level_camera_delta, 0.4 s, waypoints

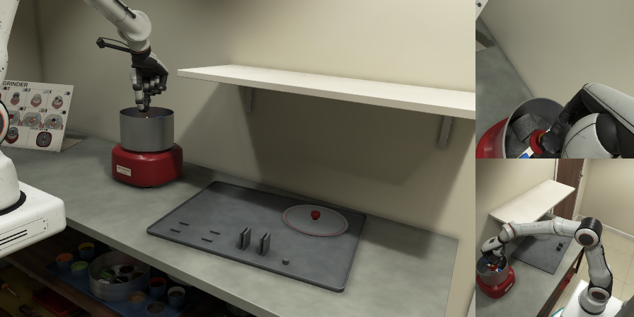R -313 280 1350, 0 100 -3, 13 3 99, 18, tips 21 39 176, 22 93 178, 9 64 89, -15 60 80, -31 59 72. Base. Camera 1355, 2 32 95, 100 -5 0

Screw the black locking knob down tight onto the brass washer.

R506505521503500500485t501508499i501493499m500499500r500500500l501500500 B500500500
